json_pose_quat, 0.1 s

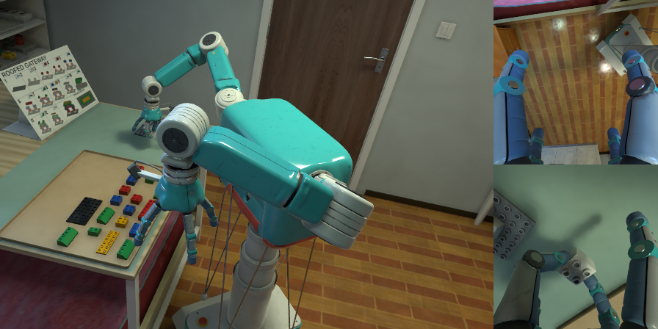R 228 -613 831, 0 0 -100, 63 77 0, 25, tips 0 -18 122, 77 0 121, 0 21 123, -80 0 120. L 451 314 1180, 0 0 -100, 1 -100 0, 126, tips 0 73 123, 73 0 123, 0 -73 123, -73 0 123. Base. Camera 648 817 1702, -45 -70 -55, -88 46 14
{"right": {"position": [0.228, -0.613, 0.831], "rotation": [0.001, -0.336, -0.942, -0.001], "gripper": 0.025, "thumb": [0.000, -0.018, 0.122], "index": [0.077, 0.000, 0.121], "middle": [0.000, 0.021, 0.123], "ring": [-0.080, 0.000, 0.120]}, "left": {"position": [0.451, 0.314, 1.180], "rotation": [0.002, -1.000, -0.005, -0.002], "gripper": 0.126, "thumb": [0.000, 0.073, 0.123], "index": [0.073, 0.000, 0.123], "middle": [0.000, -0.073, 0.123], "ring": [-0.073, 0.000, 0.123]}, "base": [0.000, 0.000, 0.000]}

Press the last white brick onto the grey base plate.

{"right": {"position": [0.205, -0.673, 0.830], "rotation": [0.001, -0.333, -0.943, 0.000], "gripper": 0.010, "thumb": [0.000, 0.004, 0.109], "index": [0.076, 0.000, 0.122], "middle": [0.000, -0.012, 0.101], "ring": [-0.076, 0.000, 0.122]}, "left": {"position": [0.451, 0.314, 1.179]}}
